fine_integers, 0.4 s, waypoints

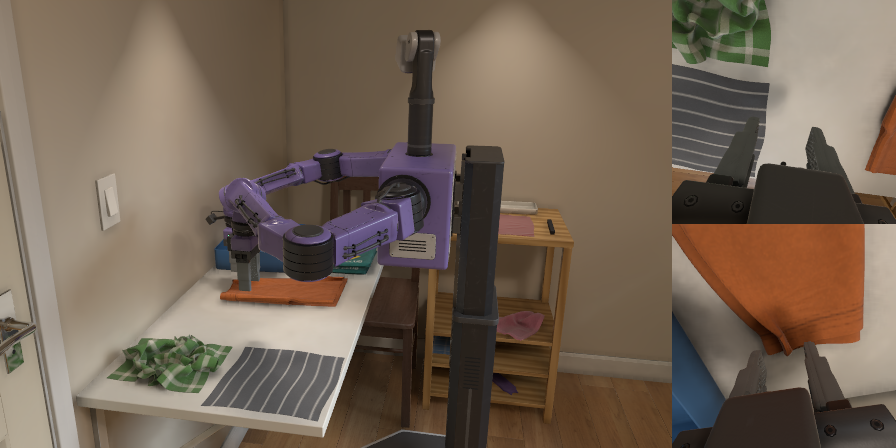R 571 -60 856, 0 0 -100, 2 100 0, 41. L 426 244 943, 0 0 -100, 0 -100 0, 51. Base. Camera -61 1535 1526, 20 -93 -31, -98 -21 0
57054,-5962,85585,-295,-31394,-12,4144,42597,24350,94325,-31415,-2,-22,5099,0,0,0

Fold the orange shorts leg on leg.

57760,-6008,80294,-296,-31400,-74,4145,42596,24346,94323,-31414,-1,-20,5099,-1,0,0
